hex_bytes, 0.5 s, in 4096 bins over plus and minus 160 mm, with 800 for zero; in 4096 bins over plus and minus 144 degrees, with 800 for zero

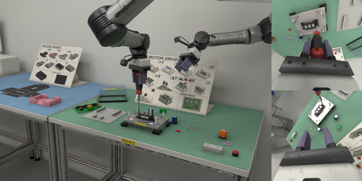R 221 242 1242, -59 69 -41, -36 23 91, 42. L 20 289 1163, 1 100 -1, -61 2 79, 33. Base. Camera 1349, 0 28 96, 100 -1 0

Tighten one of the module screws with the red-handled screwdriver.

8008008008008008008EE8087E9802803804B7ECA0800800800
